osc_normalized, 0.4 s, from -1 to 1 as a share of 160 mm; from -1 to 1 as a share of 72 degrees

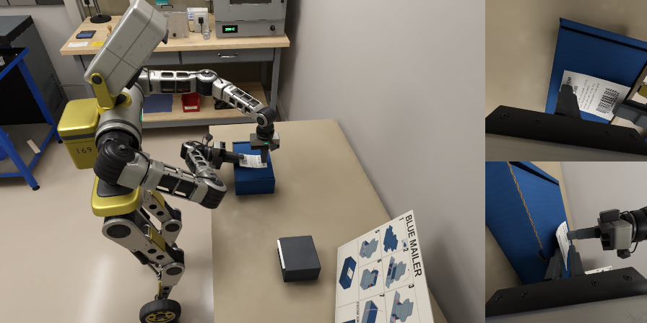R 440 21 105, 96 -12 -26, 26 -3 97, 14. L 536 9 96, 0 0 -100, -99 12 -1, 0. Base. Camera 267 -887 945, 15 72 -68, 98 -20 0

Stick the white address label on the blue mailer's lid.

[-0.013, 0.000, 0.002, 0.000, 0.000, 0.000, 0.76, 0.000, 0.000, 0.000, 0.000, 0.000, 0.000, 1.00, 0.000, 0.000, 0.000]
